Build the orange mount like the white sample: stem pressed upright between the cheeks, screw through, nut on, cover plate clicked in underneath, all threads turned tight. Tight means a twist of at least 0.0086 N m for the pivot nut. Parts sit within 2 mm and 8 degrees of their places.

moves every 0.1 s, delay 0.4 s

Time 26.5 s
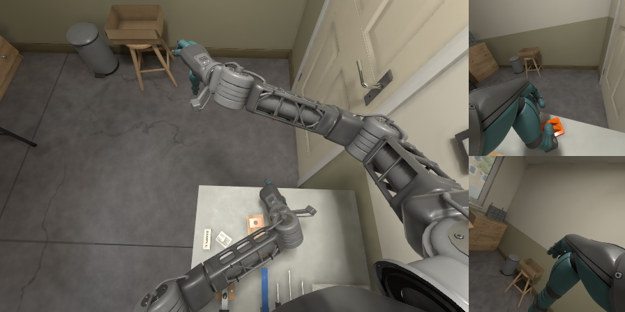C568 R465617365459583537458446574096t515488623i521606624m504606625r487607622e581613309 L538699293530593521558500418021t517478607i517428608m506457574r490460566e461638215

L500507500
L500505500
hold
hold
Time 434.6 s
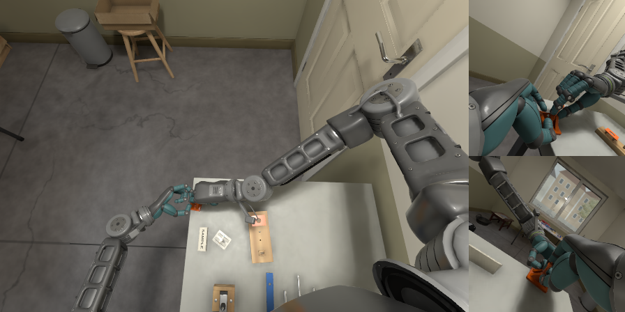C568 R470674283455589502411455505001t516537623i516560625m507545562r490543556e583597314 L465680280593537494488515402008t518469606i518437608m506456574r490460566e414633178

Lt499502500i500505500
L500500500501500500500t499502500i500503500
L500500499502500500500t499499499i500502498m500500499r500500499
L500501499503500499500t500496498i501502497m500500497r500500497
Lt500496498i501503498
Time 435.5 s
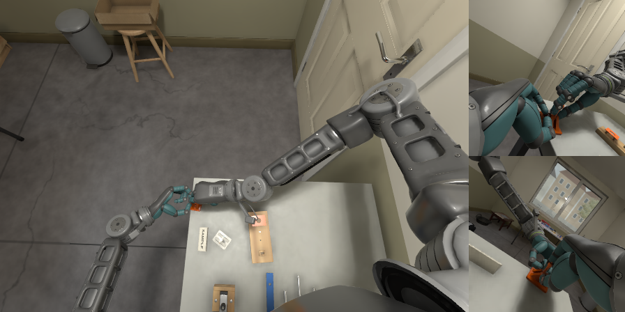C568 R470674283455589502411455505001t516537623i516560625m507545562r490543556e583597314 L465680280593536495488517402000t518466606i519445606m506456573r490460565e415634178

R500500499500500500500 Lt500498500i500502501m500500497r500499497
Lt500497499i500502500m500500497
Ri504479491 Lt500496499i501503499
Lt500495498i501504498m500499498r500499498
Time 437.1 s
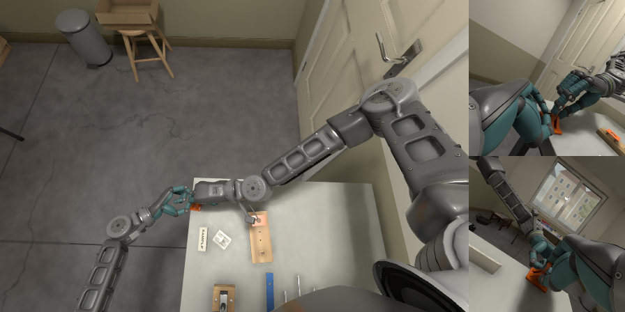C568 R470674283455589502411455505001t516536624i517560625m507545562r490543556e583596315 L465680280593537496489515402000t518463605i518442608m507456573r490460565e414633177

Lt500503503
Lt500504503
hold
hold
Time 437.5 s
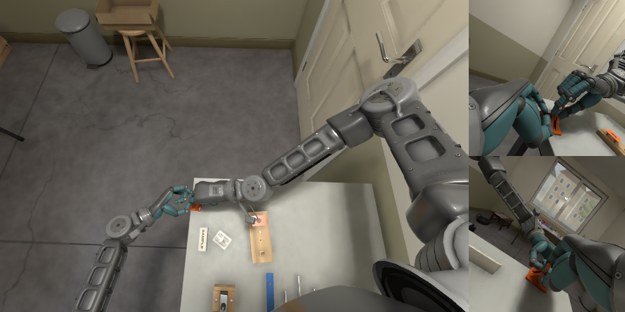C568 R470674283455589502411455505001t516536624i517560625m507545562r490543556e583596314 L465680280593536495490513401000t517463605i518442608m507456574r490460566e414633177

L501500498t500506503i500498500
L500500497t500507503
L499500498t500505502
Lt500503501i500499500
hold
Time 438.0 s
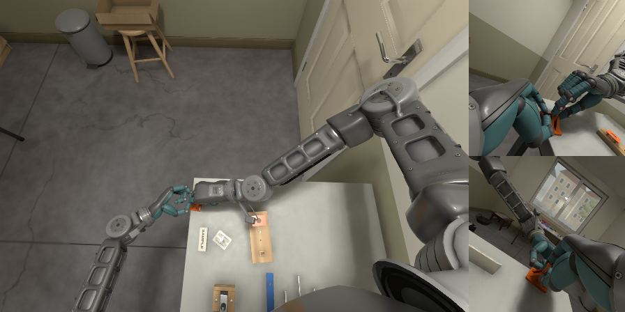C568 R470674283455589502411455505001t516536624i517560625m507545562r490543556e583596315 L465680280593536495490512401002t518466607i518441608m507456574r490460566e414633177

L501500499
L502500499t499500500
L502501499500499500500
Lt500499500
Rt503518493 Lt500498500
Lt500498500
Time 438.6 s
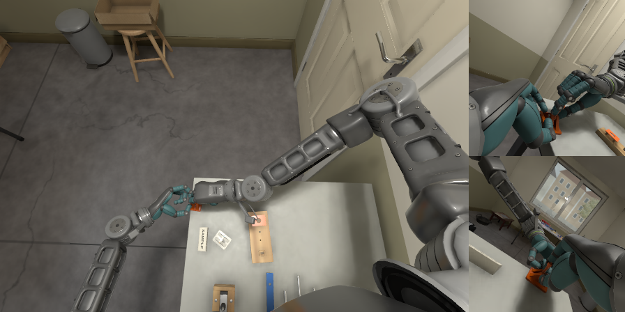C568 R470674283455589502411455505001t516536624i517560625m507545562r490543556e583596315 L464680280593536495490512401007t518469608i518440608m507456574r490460566e413633177

Lt500498499
hold
L501500500
Lt500496500i501505500
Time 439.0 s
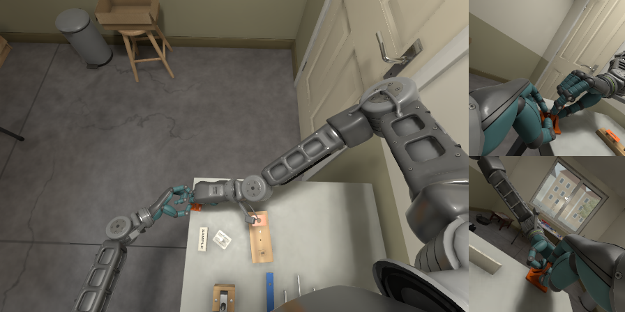C568 R470674283455589502411455505001t516536624i517560625m507545562r490543556e583596315 L465680280593536496491512401006t517469607i518439608m507456574r490460566e414633177

L501500500501501500500t500501500i500505500
L501500500502502500500t500501500i500505500
Lt500498499i500502498m500500499
L501501499502501500500t501494498i501504497m500500497r500499498
Lt501491497i501506496r500500497
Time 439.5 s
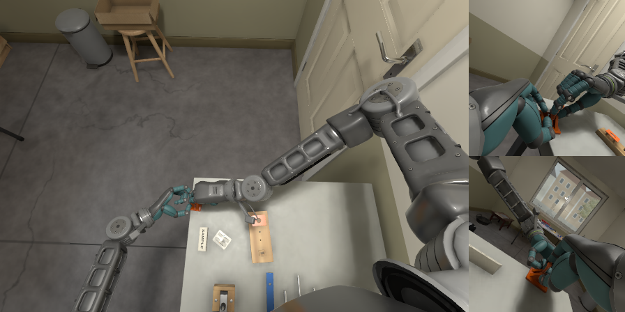C568 R470674283455589502411455505001t516537623i517560625m507545562r490543556e583596315 L465680280593536496491512401004t517467606i519441608m507456574r490460566e414633177

Lm500500497r500500497
L500500500501499500500i501504499m500500497r500500497
L500500500502499500500m500500497r500500497
Lt500493497i501505498m500500497r500500497
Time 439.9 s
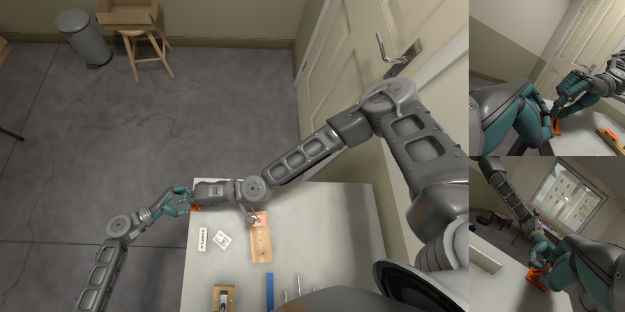C568 R470674283455589502411455505001t517537623i517560625m507545562r490543556e583596314 L465680280593536495489515402000t518465605i519445607m507456573r490460565e414633177

Rt503517494 Lm500500497r500500497
L501500500i500506497m500500497r500499497
Lm500500497
hold
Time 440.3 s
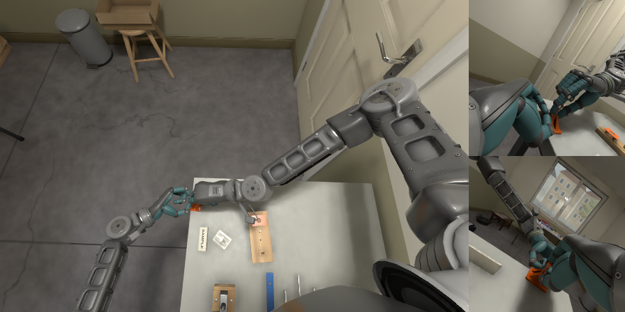C568 R470674283455589502411455505001t517537623i517560625m507545562r490543556e583596315 L465680280593537496489517402000t518463606i520447606m507456569r490460561e415634177

Lt501492496i501506498m500499498r500499499
Li501507496m500500501r500500501
Lt500500499i500499499m500500503r500501502
Lt500503500i500495500r500501503
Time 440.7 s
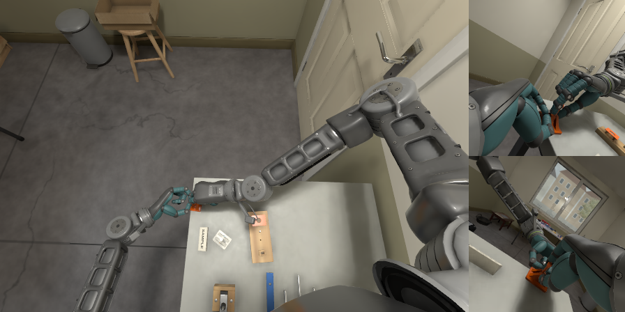C568 R470674283455589502411455505001t517537623i517560625m507545562r490543556e583596315 L465680280593537496489517402000t518463606i519447606m507456565r490459558e415634177

Lm500500503
Lt501503500r500500502
Lm500500502r500500502
Lt502502500m500500502
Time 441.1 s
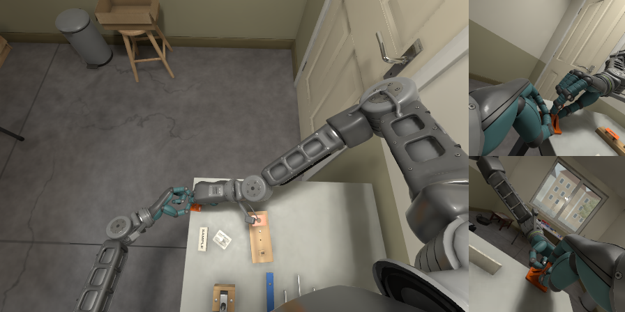C568 R470674283455589502411455505001t517537623i517560625m507545562r490543556e583596315 L465680280593537496489517402000t518463606i519447606m507456566r490459559e415634177

Lt501499500i500502499r500500502
Lt500495499i500507498m500500502
Lt500490497i501511496
Lt498490497i502510496
hold
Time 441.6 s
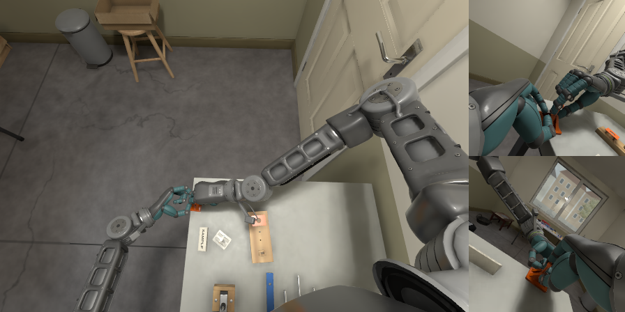C568 R470674283455589502411455505001t517537623i517560625m507545562r490543556e583596315 L465680280593537496489517402001t519466605i519442607m507456570r490460562e415634177

Lr500500501
Lt500490495
Li501508496
Rt504517493 Lt500490495m500500501
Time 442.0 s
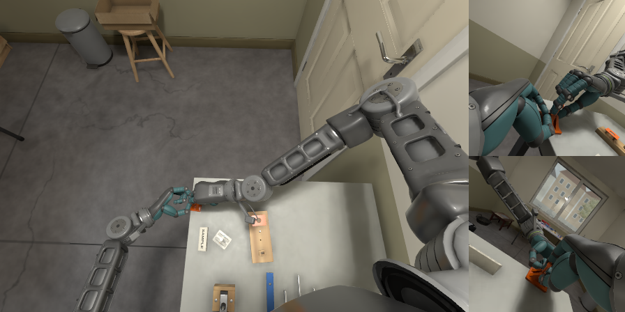C568 R470674283455589502411455505001t517537623i517560625m507545562r490543556e583596315 L465680280593537496489517402000t518463606i519447606m507456571r490460563e415634177

hold
Lt500489494
hold
Lt498499499i503500500
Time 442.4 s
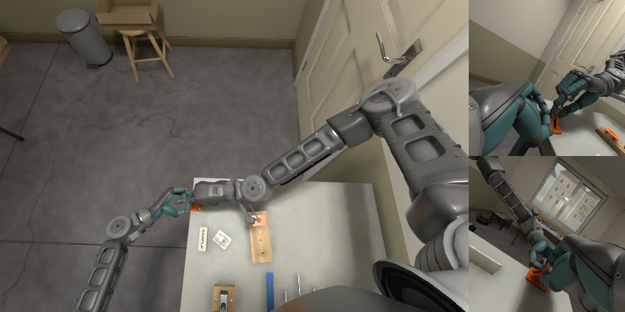C568 R470674283455589502411455505001t516537623i517560625m507545562r490543556e583596315 L465680280593537496489517402000t517463607i520448606m507456571r490460564e415634177

Lt497501499i504498500
Lt496502499i504496500
Li502495500
Lt500502500i499496501
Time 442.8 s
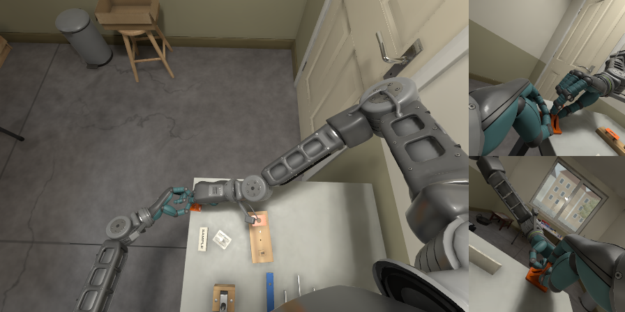C568 R470674283455589502411455505001t517537623i517560625m507545562r490543556e583596315 L465680280593537496489517402000t517462607i520448606m507456572r490460564e415634177

Lt503503501i496497501
Rt504516494 Lt505503501i495498501
L500500500t504501501i497500500
L500500500t502497499i499505499
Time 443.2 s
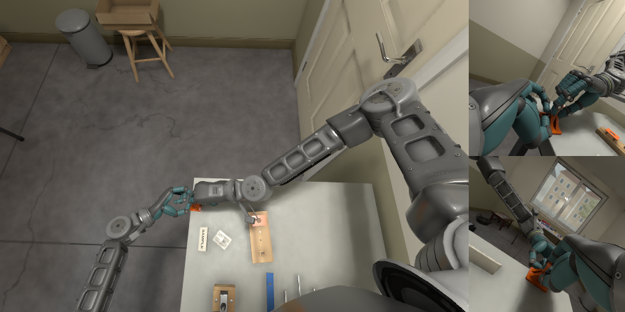C568 R470674283455589502411455505001t517537623i517560625m507545562r490543556e583596315 L465680280593537496489517402000t514464605i524445606m507456572r490460564e415634177

Lt501491497i501510497
Lt500489496i502511496
Lt499490497
Li502508495
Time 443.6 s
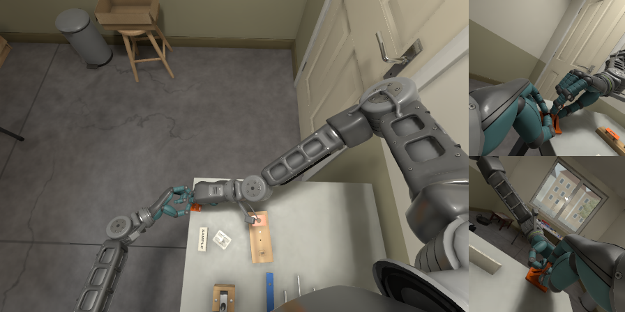C568 R470674283455589502411455505001t517537623i517560625m507545562r490543556e583596315 L465680280593537496489517402000t519465606i519444606m507456572r490460564e415634177

Lt499491495
Lt499491495
Li502508495
Lt500490495
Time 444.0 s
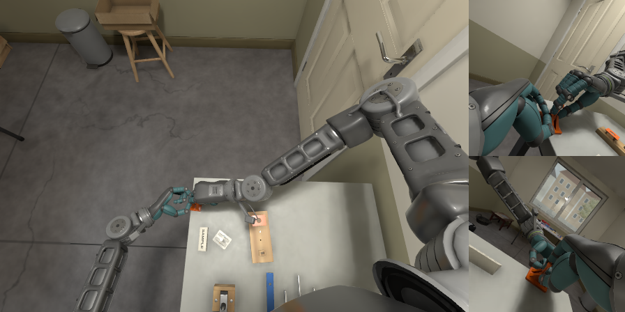C568 R470674283455589502411455505001t517537623i517560625m507545562r490543556e583596315 L464680280593537496489517402000t518463607i520448606m507456572r490460564e415634177

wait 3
Lt501492496i502505497
Lt499498498i502500499
Lt497503499i502495500
hold
Lt499503500
